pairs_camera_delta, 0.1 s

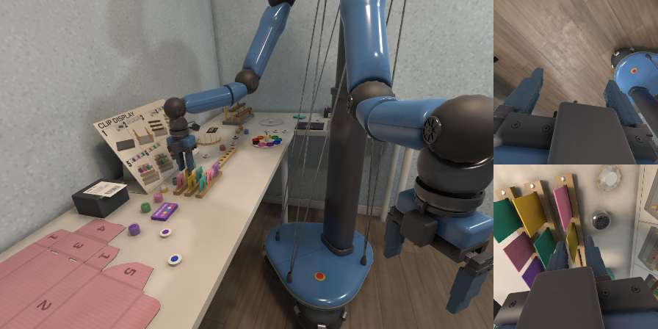R -229 11 966, 7 90 43, -94 -8 32, 28. L 262 161 382, 7 90 43, -34 -38 86, 94. Base. Camera 473, -7 -90 -43

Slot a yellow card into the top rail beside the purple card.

R: position x=+0 y=+0 z=+1 rotation rx=+0.0 ry=-0.4 rz=-0.2 grip=-28 | L: position x=+0 y=+0 z=+0 | base forward=+0 left=+0 turn_left=+0.0
